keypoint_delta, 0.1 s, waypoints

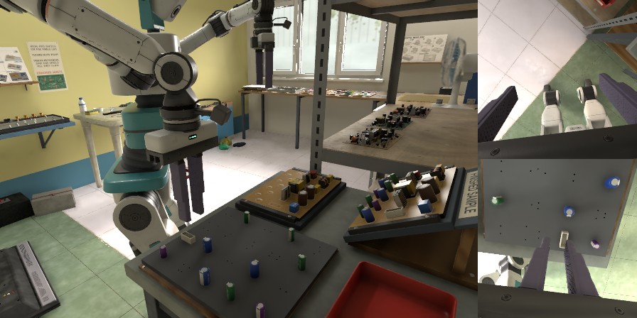R -102 280 496, 0 100 0, -63 0 -77, 23. L 89 98 1109, 0 100 0, 16 0 -99, 128. Base. Camera 1217, -1 34 94, 100 4 0

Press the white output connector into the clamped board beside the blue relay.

R490514492499500501499499500 L500500501499499499499499499 B500500500
